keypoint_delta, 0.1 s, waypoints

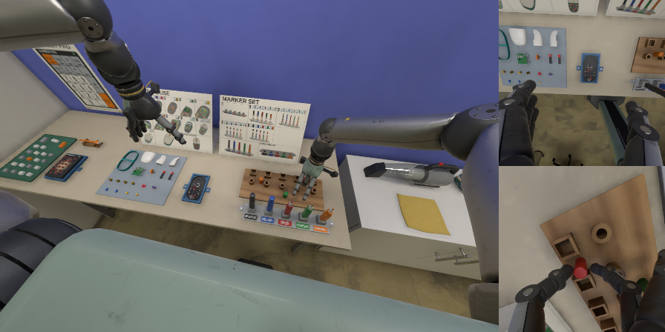R 265 663 399, 1 100 0, -50 0 -87, 25, tips 0 -23 145, 23 103 129, 0 20 146, -23 101 130. L -287 378 388, 0 100 0, 98 0 -21, 126, tips 0 76 145, 23 -74 147, 0 -74 147, -23 -74 147. Base. Camera 707, 0 81 58, 100 0 0

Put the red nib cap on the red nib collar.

R500500500495500491505500508t500505500i500500500m500495500r500502499 L500500501501499498501500498 B500500500
